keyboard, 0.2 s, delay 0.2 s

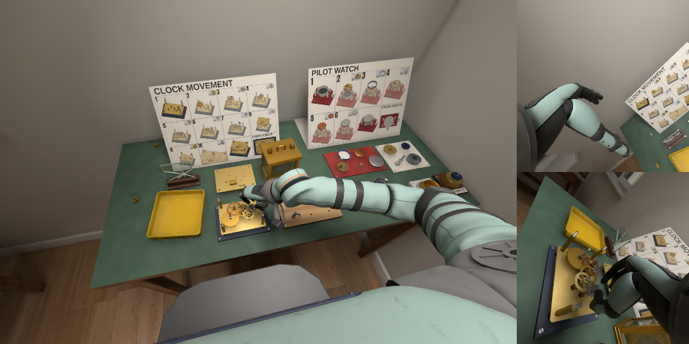R -15 572 286, -5 100 5, -88 -7 47, 7, tips 15 25 90, 15 52 92, 5 36 61. L -299 87 408, 0 100 0, 21 0 -98, 81, tips 13 10 103, 18 -89 104, 3 -90 105. Base. Head -12 53. Camera 652, 0 81 58, 100 0 0

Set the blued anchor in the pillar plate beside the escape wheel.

R> d38 r11 s3 k1 q4 x1 thumb 0 -2 1 index 0 3 1 middle 0 0 2
